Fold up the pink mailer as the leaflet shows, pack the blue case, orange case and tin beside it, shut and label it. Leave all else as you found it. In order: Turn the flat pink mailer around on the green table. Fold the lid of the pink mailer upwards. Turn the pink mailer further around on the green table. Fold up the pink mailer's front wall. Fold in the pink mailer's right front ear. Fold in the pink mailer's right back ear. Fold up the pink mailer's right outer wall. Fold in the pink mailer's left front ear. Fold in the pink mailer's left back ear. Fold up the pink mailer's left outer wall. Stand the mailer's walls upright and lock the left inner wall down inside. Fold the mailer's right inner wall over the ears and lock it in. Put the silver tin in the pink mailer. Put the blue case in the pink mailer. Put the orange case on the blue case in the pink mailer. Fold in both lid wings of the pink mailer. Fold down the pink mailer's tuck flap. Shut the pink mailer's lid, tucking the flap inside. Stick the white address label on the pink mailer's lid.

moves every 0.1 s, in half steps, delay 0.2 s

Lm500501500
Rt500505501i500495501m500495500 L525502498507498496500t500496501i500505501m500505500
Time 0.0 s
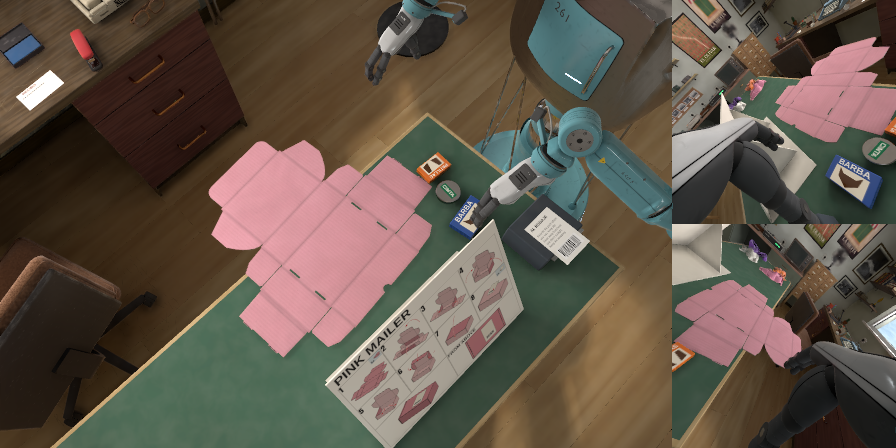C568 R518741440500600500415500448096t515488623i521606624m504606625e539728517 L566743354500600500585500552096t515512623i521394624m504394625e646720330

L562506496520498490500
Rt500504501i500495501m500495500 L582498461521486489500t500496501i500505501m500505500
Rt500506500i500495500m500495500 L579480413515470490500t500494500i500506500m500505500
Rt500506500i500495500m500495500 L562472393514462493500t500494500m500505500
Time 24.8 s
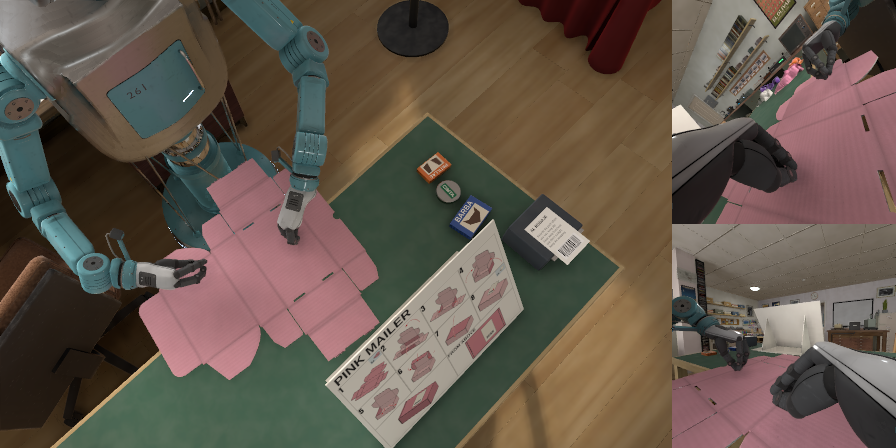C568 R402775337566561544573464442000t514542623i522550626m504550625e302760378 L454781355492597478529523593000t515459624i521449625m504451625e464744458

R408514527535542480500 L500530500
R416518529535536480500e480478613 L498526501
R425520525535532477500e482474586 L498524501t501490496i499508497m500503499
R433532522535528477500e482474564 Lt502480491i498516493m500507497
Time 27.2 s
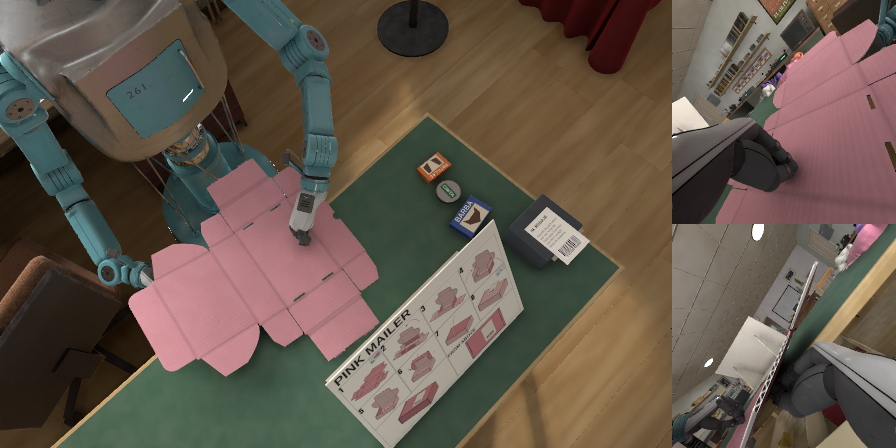C568 R395785336591484539540502408000t513542623i522550626m504550625e309765395 L461784355494597478528523593000t514454622i522450625m505452624e464744458

R561454498494508523500
R558456501491508520500i501500500
R552464507491508515500e463470417
R548470512492506513500
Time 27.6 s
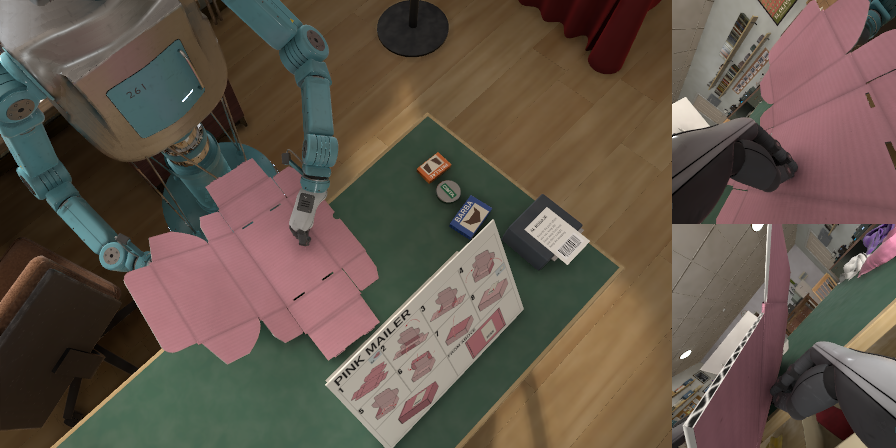C568 R407774335594501533533505406000t513542622i522549625m504550625e303763392 L460784355494597477528523593000t514454622i522451625m505452624e464744458

R548472514490504511500e476428346
R546474513490504514500e505426354
R549482516490504518500t501501500e529438383
R550488522491502523500e546450410
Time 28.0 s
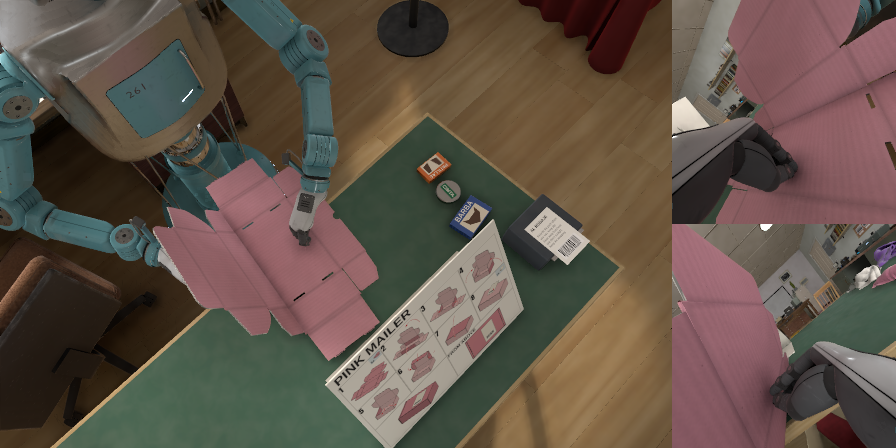C568 R417767338595511529529501404000t513542622i523549625m504550625e296753368 L460784355494597478528523593000t514454622i522451625m505452624e464744458

R552490526492502524500
R552492528492500524500t501504499i499497499m501498499
R554498532492498524500t503515494i498489495m501494497
R552510533494496523500t504525489i497482491m501491495
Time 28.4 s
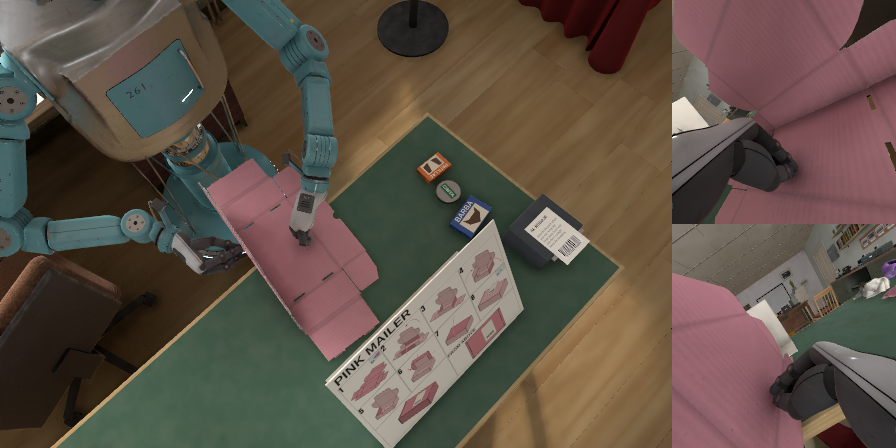C568 R426765342593527525526499403000t513542622i523550626m504550625e304742349 L460784355494597478528523593000t514454622i522451625m505452624e464744458

R551520534496494519500t505525488i496483491m501490495
R548524533497492514500i497483491 L498518501499502503500
R526516521501494504500t506523489i498483491
R481500500503498493500t505520490i499485493m499491495 L498518501503500501500
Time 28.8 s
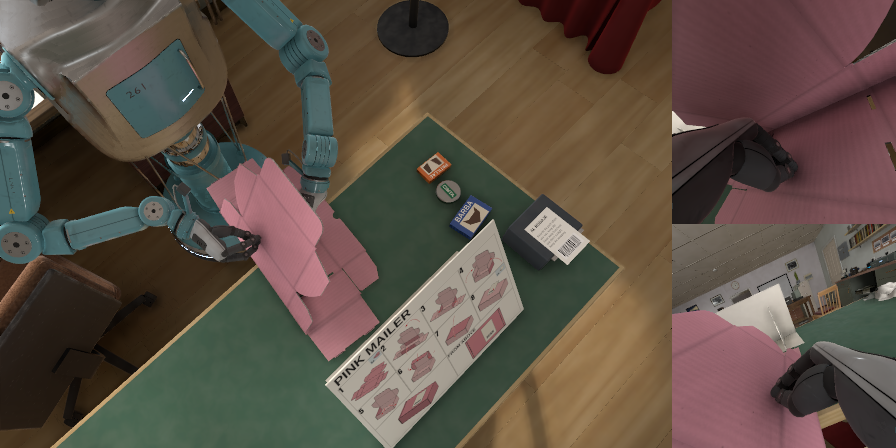C568 R435767348588541526529498404000t512547621i521547624m504550625e316741344 L460784355494597478528523593000t514454622i522451625m505452624e464744458

R440486482505502485500t503512494i500491496m498493496
R425482473506502480500t502504497i501496498m499496498
R437486477504502481500t501496500i501501501m500499500
R468492487502500489500t501495501i499504501m500501500
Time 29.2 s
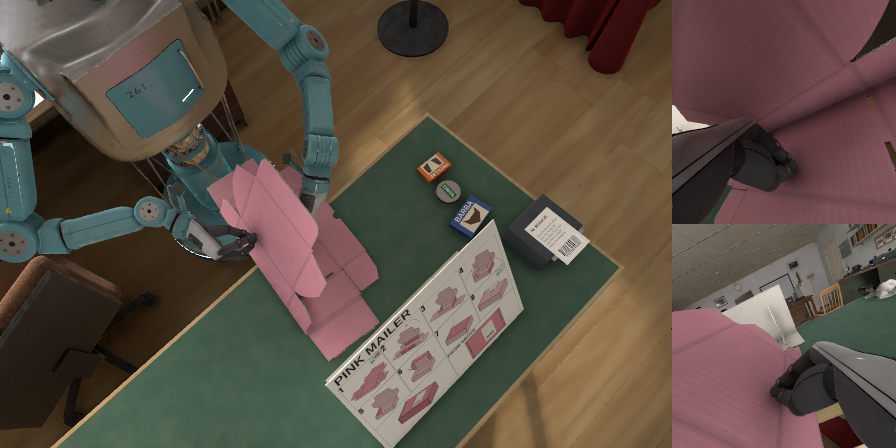C568 R431766348589537527530498405000t513547621i523546624m503550625e313742344 L460784355493597477528523593000t514453622i522451625m505452624e464744458

R492498495t500496501i500502501
hold
hold
Rm500499500
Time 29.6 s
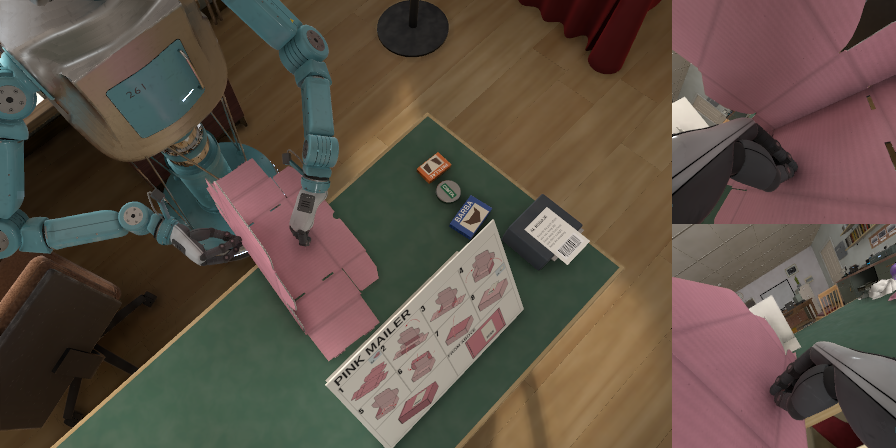C568 R425764346591530528530498405000t513544621i523550625m503551626e304740347 L460784355493597477528524593000t514453622i522451625m505452624e464744458

hold
Rt501499501i499500500m501499500
R503502498
hold
Rt502508498i499494498m500496498
Rt503518493i498487494m501492496
Rt505525487i497482490m501490494
Rt505523488i495485491
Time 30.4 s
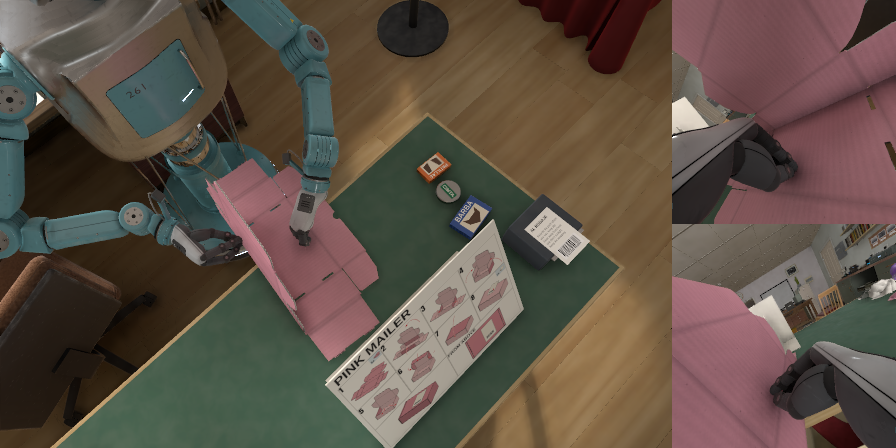C568 R425764346591530528530498405000t513544622i523549625m504551626e304741347 L460784355493597477528523593000t514453622i522451625m505452624e464744458

R495504496502500499500i496489494
R466514491504500495500t506520490i498488493m502490494
R435524485506502491500t505516492i500490495m502491495
R421528485508502490500t504509496i501495498m502494497
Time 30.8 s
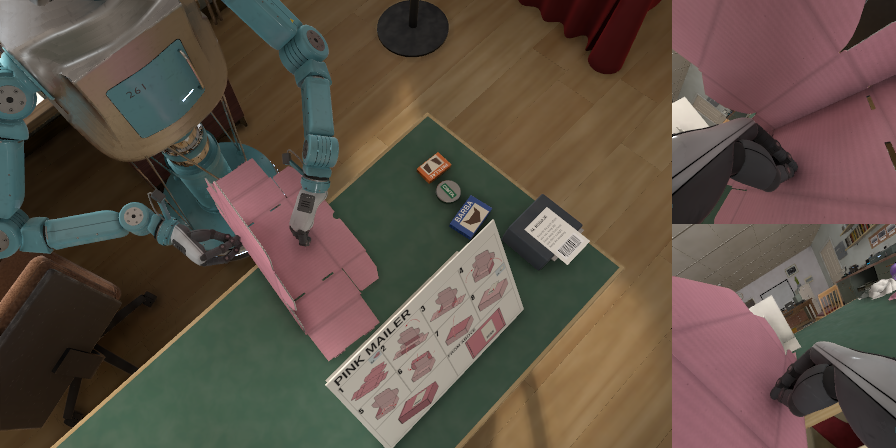C568 R424765346591530528530498405000t512549620i521544623m502551625e303741347 L460784355493597477528523593000t514453622i522451625m505452624e464744458

R426526486506502491500t503501499i503500501m503497499
R456516491t502493501i504505502m502499500
hold
R501502497
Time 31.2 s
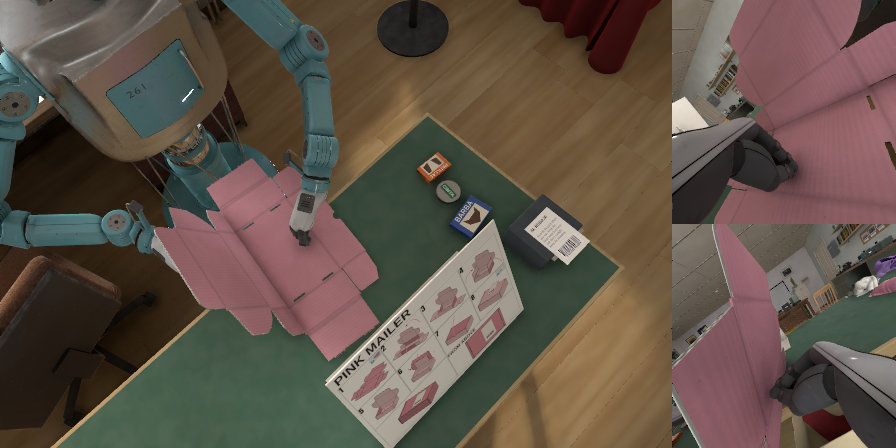C568 R410769343593523528529500404000t513549620i523545624m502551625e290739354 L460784355493597477528524593000t514453622i522451625m505452624e464744458

Rt500496501i502505502
R502502499t500496501
R500500500
R478500514500504500500 L498508501
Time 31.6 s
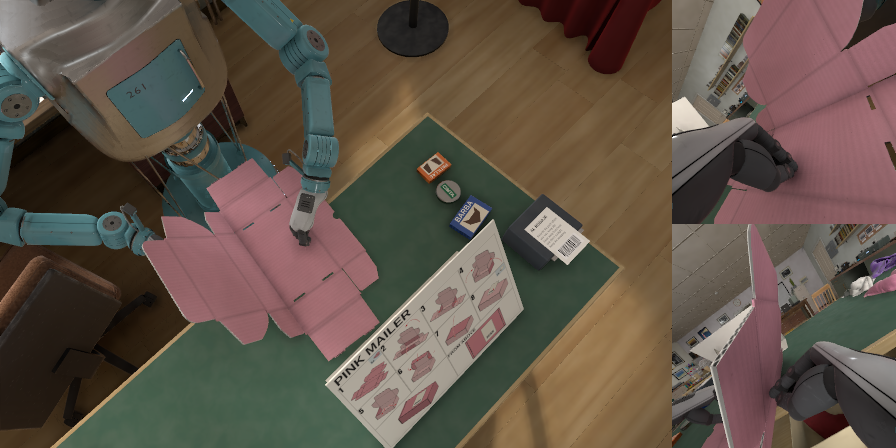C568 R408770343593522528529500404000t512546620i522545624m503551626e288739356 L460784355493597477528524593000t514453622i522451625m505452624e464744458

R448500529501508502500 L497494499504500499500
R429498541501510502500 L484488479508510497500
R425492546498510501500i499500500 L468486454513524494500
R438478562498510497500i499499500 L459490441516534492500
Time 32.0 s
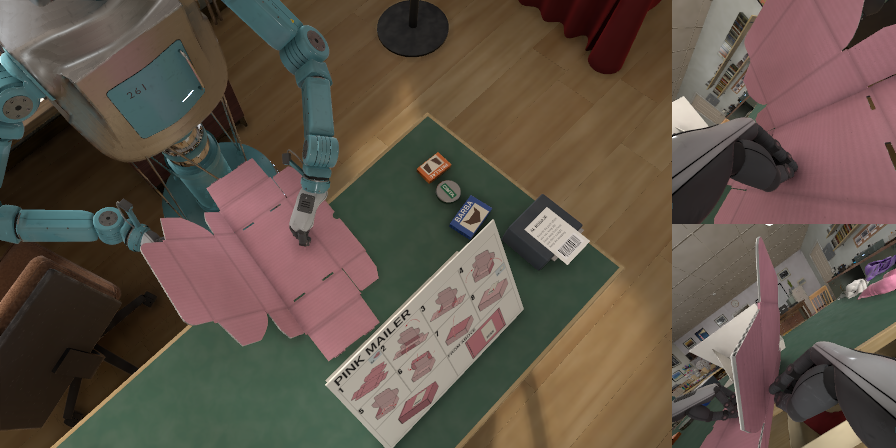C568 R403770346594523525526501403000t513543621i524550626m503551626e284737357 L460784355493598479528522593000t514454622i522451625m505452624e464743458

R453458578498508489500t499499501i498499500 L457492445516536492500
R462446592498508487500m501499500 L468504466511526495500
R465444592499508484500i499499500 L486520485
R477462563t499500500 L499522498502502499500
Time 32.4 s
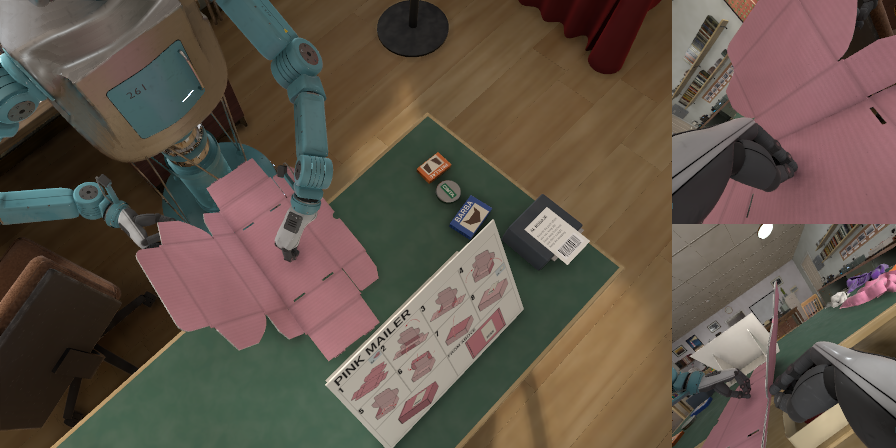C568 R390765358596521518519499402000t512543621i523550626m503551626e274731362 L453782345495599490548511587000t514454622i522451625m505452624e460735440

R491484527i500499500 L501512502t504482491i498516492m500506497
R499498503499500498500 Lt502490495i499510496m499503499
Rm500498499 Lt501498498i500504498m499500500
Lt501504500i501500500m500498501
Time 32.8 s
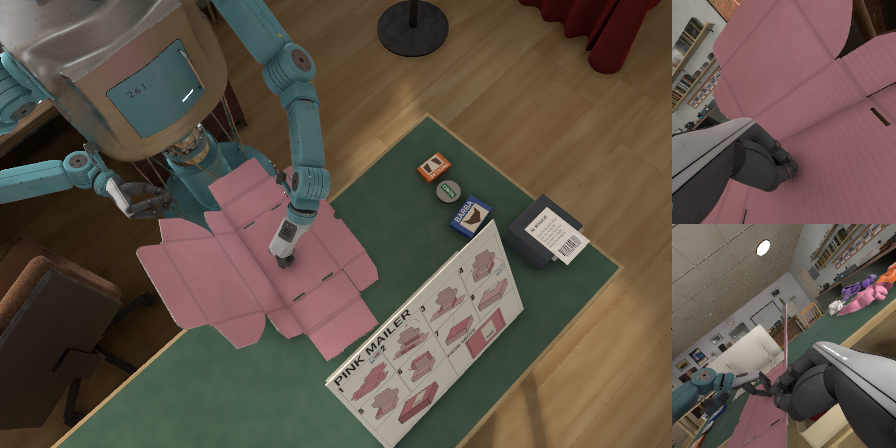C568 R385757372598514514515497401000t512543621i523550626m504551626e270731368 L451784343495600493553509585000t514454622i521451625m504452624e458733435

Lm500497501
R507500503499496498500i499499500
R517500511498492497500 Lt500501500
R529498522497486495500
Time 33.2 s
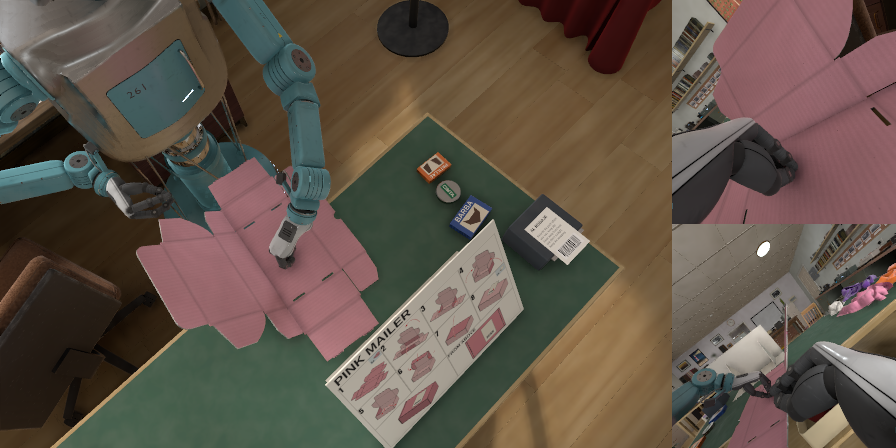C568 R385757371598514514515497401000t512542621i522548625m504550626e270731368 L451784343496600492553509585000t514457622i522450625m503451624e458733435

R540496531496478493500 Li500499500m500499501
R551494541493470490500
R561494553491464489500
R570496567487458492500
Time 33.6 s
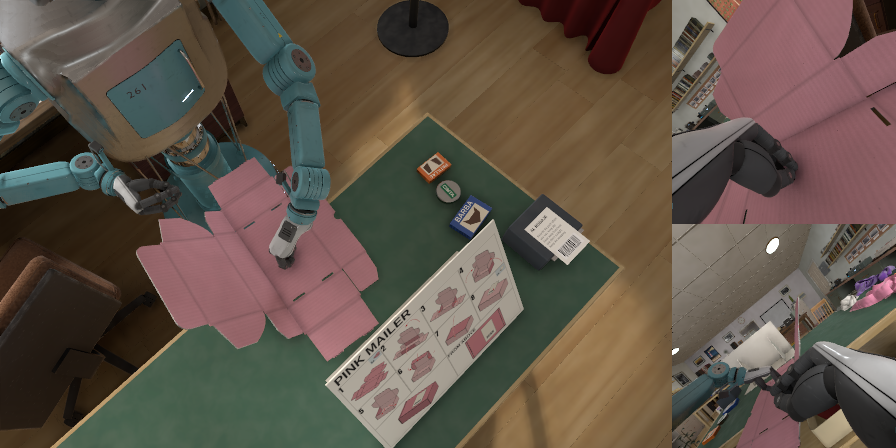C568 R389756375597511521522495403000t512542621i522549625m504550626e273735369 L451784343496600492553509585000t513458622i522450625m503451624e458733435

R575496578483452492500
R576498587477446494500e569552493
R574502595472442494500i500498499e580550491 Lm500500501
R572508599467438497500e593546485
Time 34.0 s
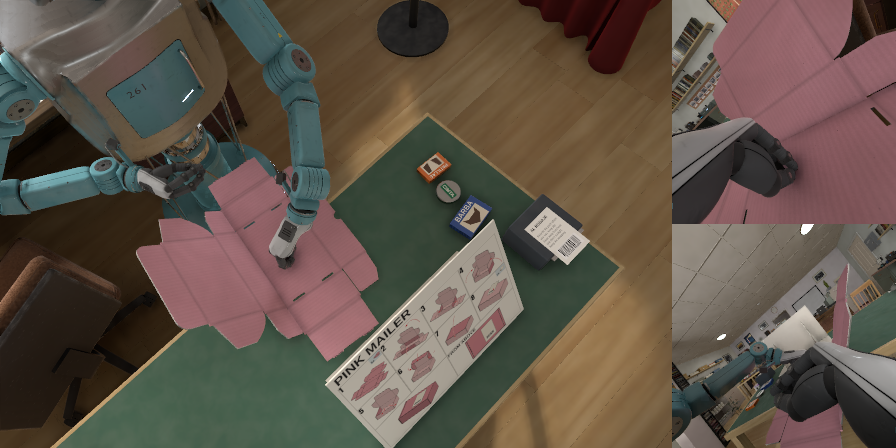C568 R404755390587507549550483415000t512542621i522549625m504550626e283745369 L451784343496600492553509585000t514458622i522450625m503451625e458733435

R567516599462438503500e604540480 Li500500501
R561526594455438508500e615532478 Li500501500
R554534587447438511500e622520475 Lm500499500
R549540571442442514500
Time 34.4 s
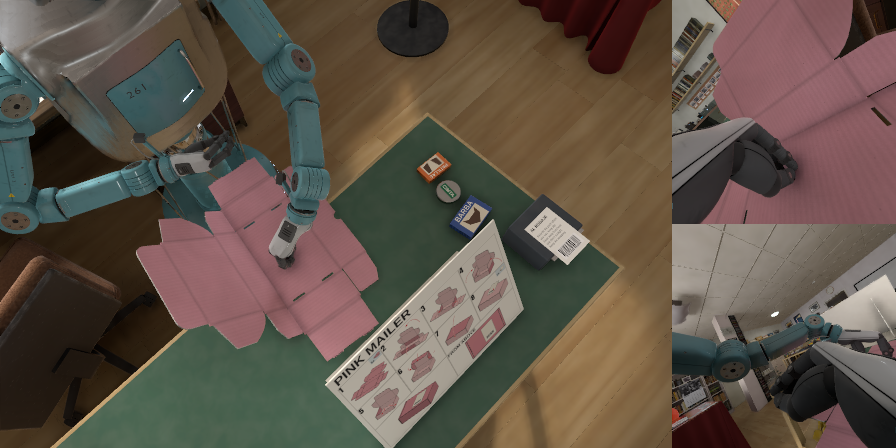C568 R418757412559521578579466449000t512542621i522549625m504550626e302755366 L451784343496600492553509585000t514458622i522450625m504451625e458733435

R544546550437448517500
R539546530433454518500 Lt500499500
R537544509431462519500
R535538491431470519500
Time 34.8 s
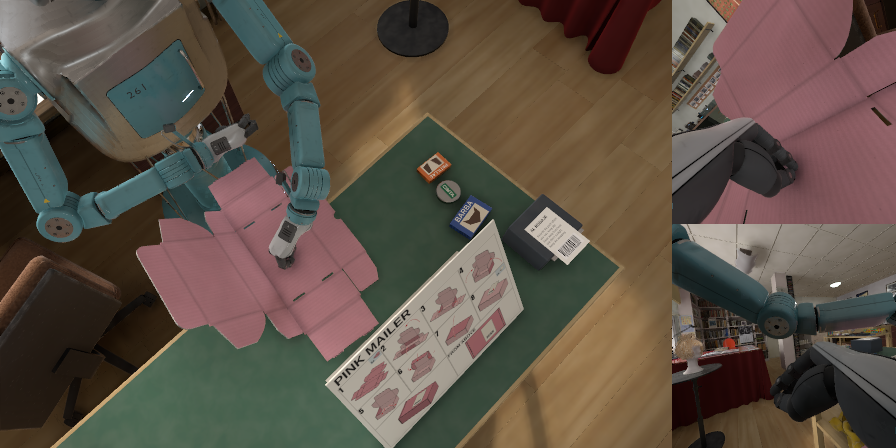C568 R426765426526552581593463493000t512542621i522549625m504550626e328757361 L451784343496600492553509585000t514459622i522450625m504451625e458733435

R533530474433476518500e606458491
R531520463434482516500e594456494
R529508457440488515500e583454499
R525500455446494512500
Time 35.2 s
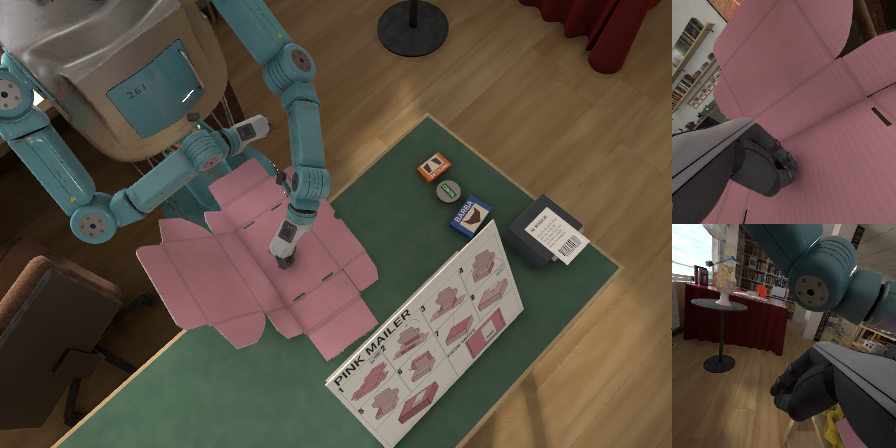C568 R433776425497589545593486535000t512542621i522549625m504550626e351750358 L451784343496600492553509585000t514458622i522450625m504451625e458733435

R522494457453498509500
R518490465464500507500 Li499502499m500501500
R513490472474500505500 Lt501499500
R508494483482500502500
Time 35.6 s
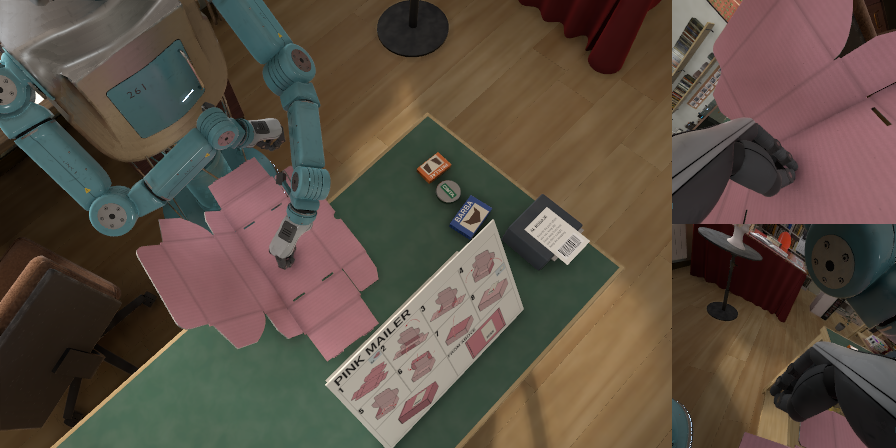C568 R438777414486599507591510541000t512542621i522549625m504550626e366740357 L451784343496600492553509585000t514458622i522450625m504451625e458733435

R505498492 Lt501497500
Lt502486496i499510496m501504498
Lt504476490i498517492m501508496
Lt505474487i497519490m501509495
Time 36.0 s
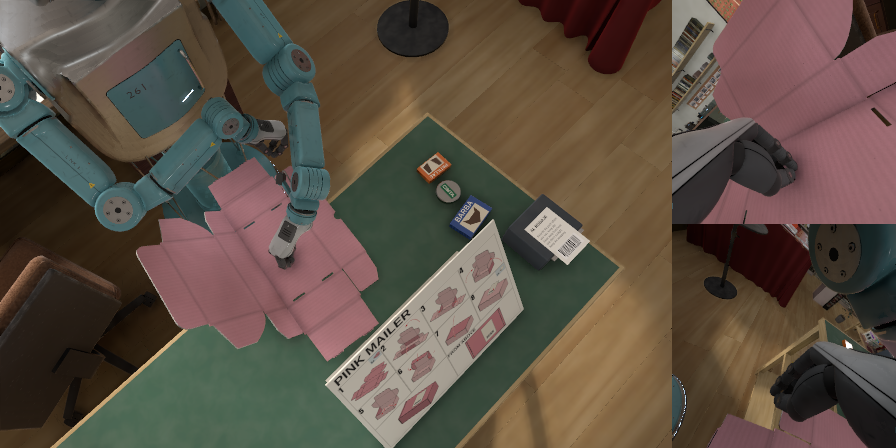C568 R440775410484599493591517539000t512542621i522549625m504550626e371736357 L451784343496600492553509585000t514458622i522450625m503451625e458733435

Lt505476488
hold
Lm503508496
R500500500
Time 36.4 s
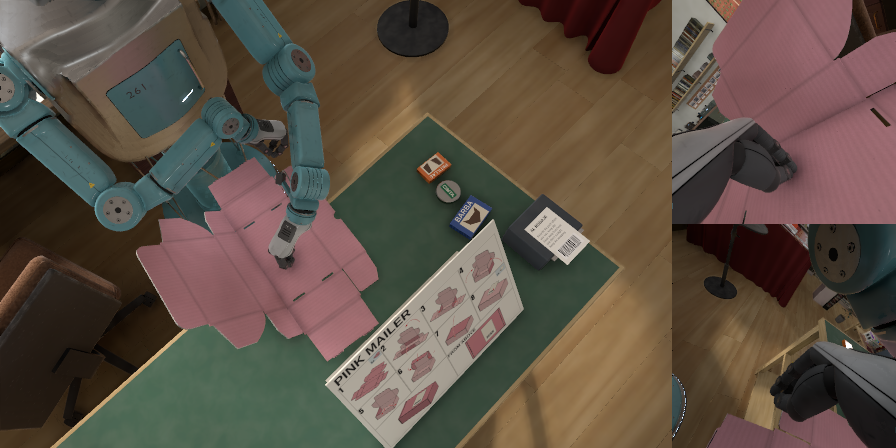C568 R440775410484599493591517539000t512542621i522549625m504550626e371736357 L451784343496600492553509585000t512453622i521452624m502452624e458733435

hold
L499508503t505479488i499517491m500508495
Lt504486493i499512495m499506497
Lt502494497i501506498m499502499
